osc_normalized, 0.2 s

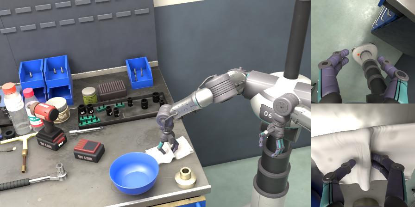R 319 -325 11, 0 0 -100, -84 55 1, 25, tips 0 -17 95, 8 19 96, -8 19 96. L 259 30 132, 23 -13 -97, -35 -94 5, 45, tips 0 29 96, 8 -27 97, -8 -28 97. Camera 1176 256 985, -66 -48 -58, -55 83 -7

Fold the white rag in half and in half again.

[0.000, 0.000, 0.000, 0.000, 0.000, 0.000, 1.00, 0.000, 0.035, -0.011, 0.000, -0.035, -0.006, 0.000, -0.040, -0.007, 0.000, 0.000, 0.000, 0.000, 0.000, 0.000, -0.09, 0.000, 0.000, 0.000, 0.000, 0.000, 0.000, 0.000, 0.000, 0.000]
